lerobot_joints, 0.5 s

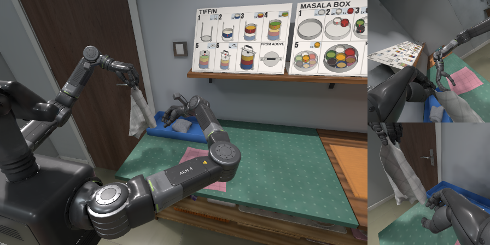R joints 92 48 -78 79 126 -57 5, 570 -139 986, -33 62 -72, 87 50 3, 30, tips 15 26 124, 21 70 125, 4 72 126, -12 72 121, -28 74 109. L joints 98 12 -38 56 99 -87 -37, 580 -3 1167, 4 -39 -92, -9 92 -39, 0, tips 17 -46 123, 26 -50 126, 4 -44 124, -12 -47 122, -27 -49 109. Torso joints 218. Base. Camera -157 -491 1509, 79 28 -55, 29 -96 -7
{"right_j1.pos": 91.5, "right_j2.pos": 48.0, "right_j3.pos": -77.9, "right_j4.pos": 79.0, "right_j5.pos": 126.1, "right_j6.pos": -56.7, "right_j7.pos": 5.1, "right_grip.pos": 32, "right_thumb_x.pos": 15.1, "right_thumb_y.pos": 25.6, "right_thumb_z.pos": 123.8, "right_index_x.pos": 20.9, "right_index_y.pos": 69.9, "right_index_z.pos": 125.2, "right_middle_x.pos": 3.9, "right_middle_y.pos": 71.9, "right_middle_z.pos": 125.7, "right_ring_x.pos": -12.4, "right_ring_y.pos": 72.1, "right_ring_z.pos": 121.4, "right_little_x.pos": -27.8, "right_little_y.pos": 73.8, "right_little_z.pos": 109.0, "left_j1.pos": 97.9, "left_j2.pos": 11.7, "left_j3.pos": -38.2, "left_j4.pos": 55.8, "left_j5.pos": 99.2, "left_j6.pos": -86.7, "left_j7.pos": -37.2, "left_grip.pos": 0, "left_thumb_x.pos": 16.8, "left_thumb_y.pos": -45.8, "left_thumb_z.pos": 123.1, "left_index_x.pos": 26.4, "left_index_y.pos": -50.5, "left_index_z.pos": 125.8, "left_middle_x.pos": 4.1, "left_middle_y.pos": -43.9, "left_middle_z.pos": 123.7, "left_ring_x.pos": -12.3, "left_ring_y.pos": -47.2, "left_ring_z.pos": 121.5, "left_little_x.pos": -27.3, "left_little_y.pos": -49.0, "left_little_z.pos": 109.3, "t1.pos": 218.0, "forward.pos": 0.0, "left.pos": 0.0, "turn_left.pos": 0.0}

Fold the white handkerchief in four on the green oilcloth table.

{"right_j1.pos": 92.5, "right_j2.pos": 39.8, "right_j3.pos": -78.7, "right_j4.pos": 74.4, "right_j5.pos": 128.8, "right_j6.pos": -58.2, "right_j7.pos": 7.4, "right_grip.pos": 35, "right_thumb_x.pos": 14.7, "right_thumb_y.pos": 22.4, "right_thumb_z.pos": 124.2, "right_index_x.pos": 20.9, "right_index_y.pos": 71.4, "right_index_z.pos": 125.5, "right_middle_x.pos": 4.0, "right_middle_y.pos": 72.2, "right_middle_z.pos": 125.8, "right_ring_x.pos": -12.4, "right_ring_y.pos": 71.8, "right_ring_z.pos": 121.4, "right_little_x.pos": -27.7, "right_little_y.pos": 73.6, "right_little_z.pos": 109.0, "left_j1.pos": 97.9, "left_j2.pos": 11.7, "left_j3.pos": -38.2, "left_j4.pos": 55.8, "left_j5.pos": 99.2, "left_j6.pos": -86.7, "left_j7.pos": -37.1, "left_grip.pos": 0, "left_thumb_x.pos": 17.4, "left_thumb_y.pos": -65.4, "left_thumb_z.pos": 113.7, "left_index_x.pos": 19.5, "left_index_y.pos": -35.3, "left_index_z.pos": 119.0, "left_middle_x.pos": 4.7, "left_middle_y.pos": -40.5, "left_middle_z.pos": 121.7, "left_ring_x.pos": -12.3, "left_ring_y.pos": -47.2, "left_ring_z.pos": 121.5, "left_little_x.pos": -27.1, "left_little_y.pos": -49.4, "left_little_z.pos": 109.2, "t1.pos": 218.1, "forward.pos": 0.0, "left.pos": 0.0, "turn_left.pos": 0.0}
